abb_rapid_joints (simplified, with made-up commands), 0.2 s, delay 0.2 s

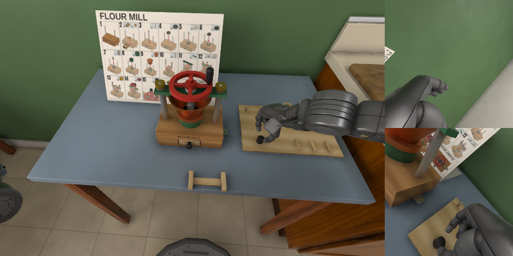R joints 103 59 -107 123 -125 54 -122, 471 -186 847, 0 0 -100, 94 33 0, 16, tips 15 25 124, 16 68 124, 7 43 73, -10 40 65, -21 39 59. L joints -36 50 26 133 -103 -58 -41, 308 441 1122, 0 0 100, -97 -26 0, 96, tips 15 11 123, 21 -104 125, 4 -105 125, -12 -105 122, -28 -103 103. Torso joints 213. Base. Head 4 45. Camera 131 6 1292, 62 4 -79, 6 -100 -1
T_ROB_R: MoveAbsJ [103.3,58.8,-107.0,123.1,-124.9,54.4,-122.3], v10, fine, tool0;
T_ROB_R: g_MoveTo 15.7;
T_ROB_R: Set_thumb [15.4,24.7,123.7];
T_ROB_R: Set_index [15.7,67.5,124.4];
T_ROB_R: Set_middle [6.6,43.2,72.9];
T_ROB_R: Set_ring [-9.7,40.5,65.0];
T_ROB_R: Set_little [-21.2,39.0,59.0];
T_ROB_L: MoveAbsJ [-36.0,50.2,25.5,132.8,-103.3,-57.6,-41.1], v10, fine, tool0;
T_ROB_L: g_MoveTo 96.0;
T_ROB_L: Set_thumb [15.0,10.8,123.5];
T_ROB_L: Set_index [20.6,-103.8,124.6];
T_ROB_L: Set_middle [3.6,-104.6,124.8];
T_ROB_L: Set_ring [-12.1,-105.0,121.7];
T_ROB_L: Set_little [-28.1,-103.1,103.0];
Set_torso [213.2];
Set_base [0.0,0.0,0.0];
Set_head [3.5,45.0];

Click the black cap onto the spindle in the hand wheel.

T_ROB_R: MoveAbsJ [101.8,58.4,-109.3,122.5,-128.7,52.3,-120.1], v50, fine, tool0;
T_ROB_R: g_MoveTo 19.4;
T_ROB_R: Set_thumb [15.4,22.7,124.1];
T_ROB_R: Set_index [15.2,70.4,125.6];
T_ROB_R: Set_middle [5.6,43.2,74.0];
T_ROB_R: Set_ring [-10.1,40.5,66.2];
T_ROB_R: Set_little [-20.8,39.0,59.5];
T_ROB_L: MoveAbsJ [-36.1,50.2,25.7,132.9,-103.2,-57.5,-41.2], v10, fine, tool0;
T_ROB_L: Set_thumb [15.3,10.6,123.5];
T_ROB_L: Set_index [20.9,-104.2,124.3];
T_ROB_L: Set_middle [3.6,-105.2,125.0];
T_ROB_L: Set_little [-28.0,-102.9,103.7];
Set_base [0.2,0.0,0.0];
